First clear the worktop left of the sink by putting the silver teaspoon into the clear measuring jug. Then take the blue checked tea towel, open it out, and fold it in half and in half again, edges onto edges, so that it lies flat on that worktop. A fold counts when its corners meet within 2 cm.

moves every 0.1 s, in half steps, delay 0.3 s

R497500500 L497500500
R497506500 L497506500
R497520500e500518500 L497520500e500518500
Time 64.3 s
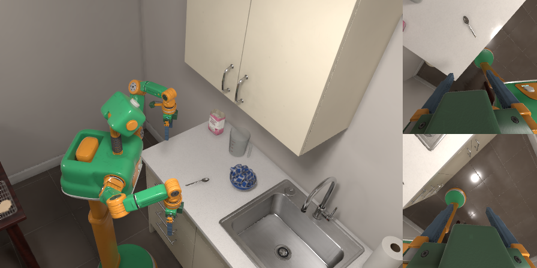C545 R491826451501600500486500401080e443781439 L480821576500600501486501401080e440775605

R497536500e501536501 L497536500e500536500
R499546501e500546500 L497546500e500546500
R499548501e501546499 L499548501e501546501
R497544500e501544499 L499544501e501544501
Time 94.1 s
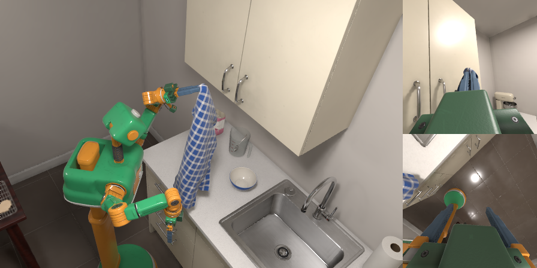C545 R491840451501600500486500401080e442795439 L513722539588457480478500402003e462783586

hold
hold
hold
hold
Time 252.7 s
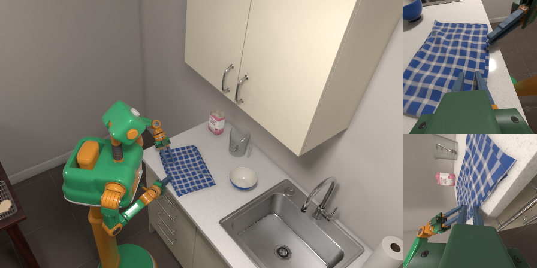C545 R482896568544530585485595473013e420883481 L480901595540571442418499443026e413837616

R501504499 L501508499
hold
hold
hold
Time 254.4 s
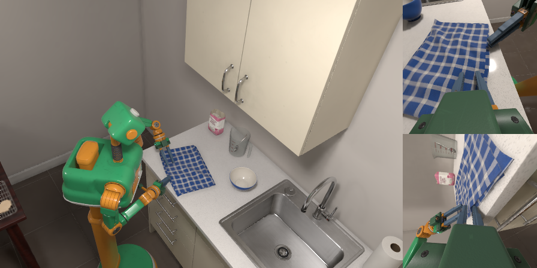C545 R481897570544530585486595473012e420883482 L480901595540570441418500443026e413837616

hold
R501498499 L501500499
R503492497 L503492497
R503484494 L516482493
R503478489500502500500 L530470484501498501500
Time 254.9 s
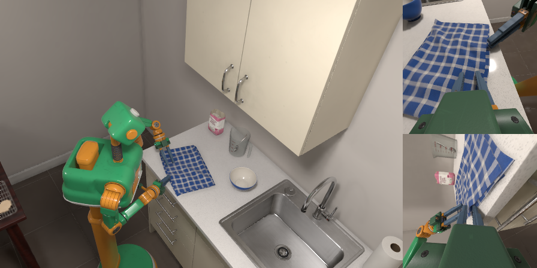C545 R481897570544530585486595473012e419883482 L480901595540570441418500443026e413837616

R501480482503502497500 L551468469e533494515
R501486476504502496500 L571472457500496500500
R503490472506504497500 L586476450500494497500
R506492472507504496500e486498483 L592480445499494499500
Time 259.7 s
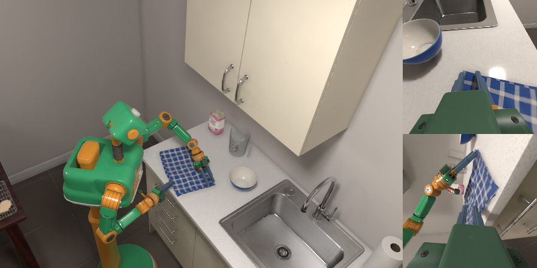C545 R485889555554518582490598485013e415882470 L537898562545571446423500436026e469832613

R494474483500504500500e480496506 L456420527493482493500
R496472479e476496513 L448416533493478493500
R497470477500504500500e477496511 L445416536491478492500
R499472479501506499500 L444418537491478492500
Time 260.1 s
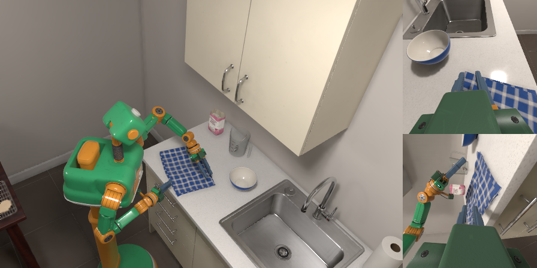C545 R484885552555518581490598485013e412881470 L531884567553567449430501429026e456829620

R501472479501506499500 L439422538491478492500
R503474480500506500500 L435428540493478490500
R501474482500506500500 L435432537491480489500e411542476
R501476484 L441436534493482490500
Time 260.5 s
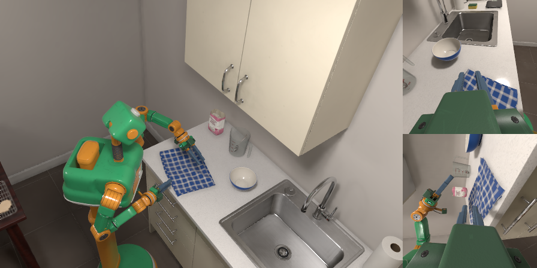C545 R484879548558518579490598485013e408881472 L520866575566561455443501418026e434835623

R501482487500504500500 L455452526493486493500
R501490490 L472468517496492496500
L487484507499496499500
hold
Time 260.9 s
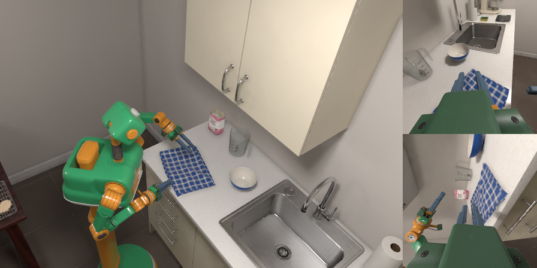C545 R484874545560518578489598485013e407880473 L508853583576554463456500410026e418842618

R501500499
L499500499
hold
hold
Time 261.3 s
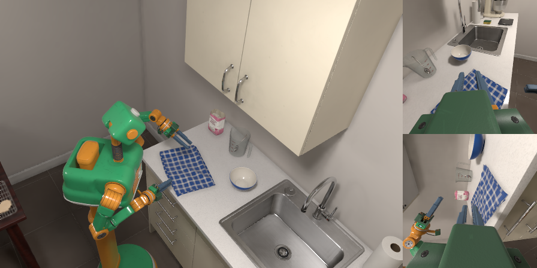C545 R485873545561518577489598485013e406880473 L506851584577553464457500410026e417843617

hold
hold
L503500497
hold
hold
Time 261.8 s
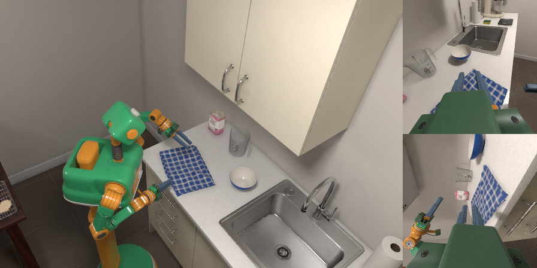C545 R485873545561518577489598485013e406880473 L506851584577553464457500410026e416843617

hold
hold
hold
hold
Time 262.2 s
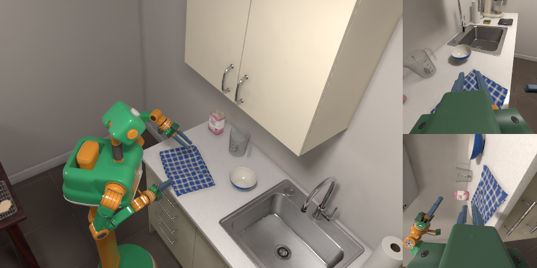C545 R485873545561518577489598485013e406880473 L506851584577553464457500410026e417843617

hold
hold
hold
hold
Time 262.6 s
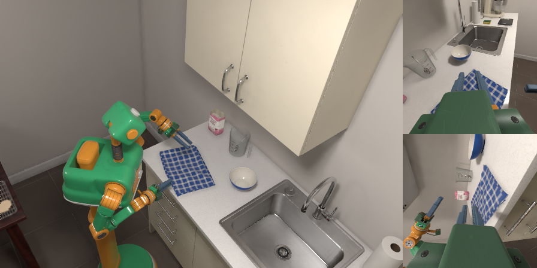C545 R485873545561518577489598485013e406880473 L506851584577553464457500410026e417843617

hold
hold
hold
hold
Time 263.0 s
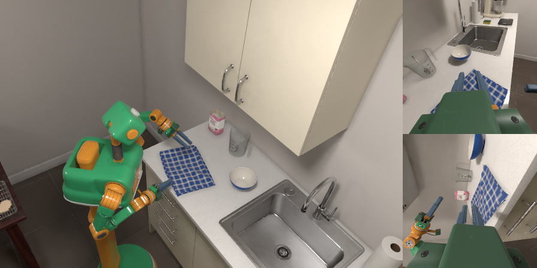C545 R485873545561518577489598485013e406880473 L506851584577553464457500410026e417843617

done
